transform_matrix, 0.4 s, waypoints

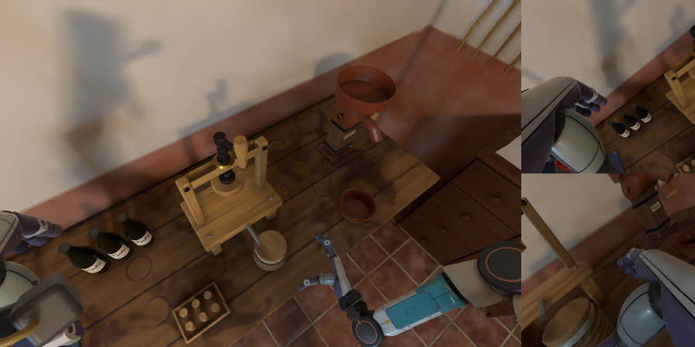R 530 -206 906, 81 52 -27, 56 -82 10, 93, tips 15 -30 109, 21 124 105, 4 126 109, -13 125 105, -30 119 83. L 609 153 1380, 0 0 -100, -100 0 0, 93, tips 15 10 122, 21 -103 119, 4 -105 123, -13 -106 119, -28 -102 98. Camera 454 17 1648, 45 -32 -84, -57 -82 1
right matrix: 0.169 0.557 0.813 0.530 0.236 -0.824 0.516 -0.206 0.957 0.105 -0.271 0.906; gripper: 0.093; thumb: 0.015 -0.030 0.109; index: 0.021 0.124 0.105; middle: 0.004 0.126 0.109; ring: -0.013 0.125 0.105; little: -0.030 0.119 0.083
left matrix: 0.001 -1.000 -0.001 0.609 -1.000 -0.001 0.000 0.153 0.000 0.001 -1.000 1.380; gripper: 0.093; thumb: 0.015 0.010 0.122; index: 0.021 -0.103 0.119; middle: 0.004 -0.105 0.123; ring: -0.013 -0.106 0.119; little: -0.028 -0.102 0.098

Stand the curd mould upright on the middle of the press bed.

right matrix: 0.179 0.556 0.812 0.526 0.234 -0.826 0.513 -0.209 0.956 0.099 -0.278 0.894; thumb: 0.015 -0.031 0.109; index: 0.021 0.123 0.105; middle: 0.004 0.125 0.109; little: -0.030 0.120 0.083
left matrix: 0.001 -1.000 -0.001 0.609 -1.000 -0.001 0.000 0.154 0.000 0.001 -1.000 1.380
